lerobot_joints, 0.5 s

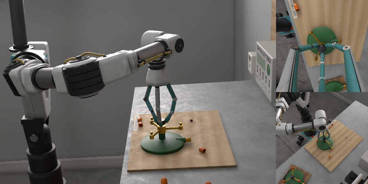R joints 112 52 -102 101 -79 90 -91, 510 -201 103, 1 1 -100, 76 -65 0, 27, tips 0 -19 199, 16 9 199, -18 12 200. Torso joints 305. Base. Camera 451 -1544 718, -1 94 -35, 100 -2 -8
{"j1.pos": 112.2, "j2.pos": 52.0, "j3.pos": -101.7, "j4.pos": 101.4, "j5.pos": -79.1, "j6.pos": 89.9, "j7.pos": -91.2, "grip.pos": 15, "thumb_x.pos": 0.0, "thumb_y.pos": -19.5, "thumb_z.pos": 199.4, "index_x.pos": 16.1, "index_y.pos": 9.1, "index_z.pos": 199.1, "middle_x.pos": -17.5, "middle_y.pos": 11.8, "middle_z.pos": 199.8, "t1.pos": 304.9, "forward.pos": 0.0, "left.pos": 0.0, "turn_left.pos": 0.0}

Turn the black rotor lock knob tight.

{"j1.pos": 115.8, "j2.pos": 51.4, "j3.pos": -106.3, "j4.pos": 101.5, "j5.pos": -77.2, "j6.pos": 88.0, "j7.pos": -19.8, "grip.pos": 6, "thumb_x.pos": 0.0, "thumb_y.pos": -9.0, "thumb_z.pos": 196.4, "index_x.pos": 2.3, "index_y.pos": 3.6, "index_z.pos": 195.1, "middle_x.pos": -4.6, "middle_y.pos": -1.2, "middle_z.pos": 194.8, "t1.pos": 304.0, "forward.pos": 0.0, "left.pos": 0.1, "turn_left.pos": 0.0}
